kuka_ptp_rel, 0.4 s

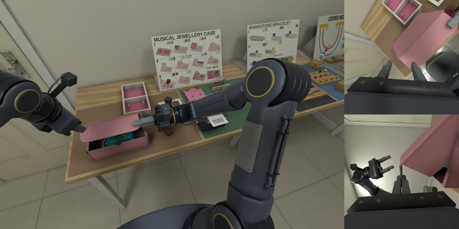R joints -2 33 -3 111 77 77 -59, 418 8 987, -4 100 1, 12 1 -99, 2. L joints -69 -6 -41 106 -36 64 -18, 419 187 1052, 46 -2 -89, -70 -63 -34, 54. Torso joints 406. Base. Camera 48 -21 1419, 65 -18 -74, -27 -96 0

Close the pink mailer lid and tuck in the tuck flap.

R: PTP_REL {A1 1.30, A2 3.05, A3 0.45, A4 -0.33, A5 -0.31, A6 -0.48, A7 -25.77}
R: GRIP(0.0)
L: PTP_REL {A1 0.98, A2 11.26, A3 -0.86, A4 -4.05, A5 10.94, A6 -0.02, A7 -21.42}
